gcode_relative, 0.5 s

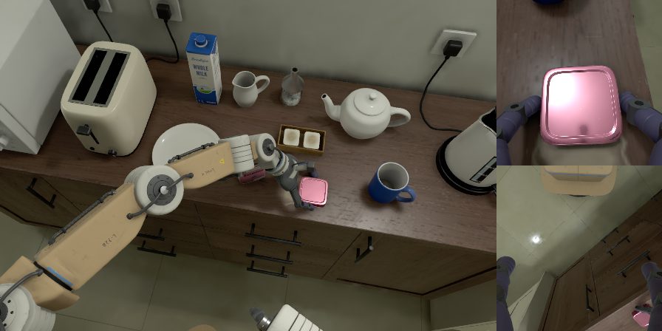R 346 16 248, 0 0 -100, 0 100 0, 126, tips 0 -74 146, 0 74 147. L 664 271 15, 46 -45 -76, -71 -70 -1, 76, tips 0 48 146, 0 -45 146. Camera 301 32 952, 25 38 -89, 82 -57 -1

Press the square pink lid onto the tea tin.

T1 G91 G1 X-0.1 Y0.1 Z0.0
T2 G91 G1 X-10.9 Y17.6 Z53.7 A0.0 B-0.2 C4.9 S61.8
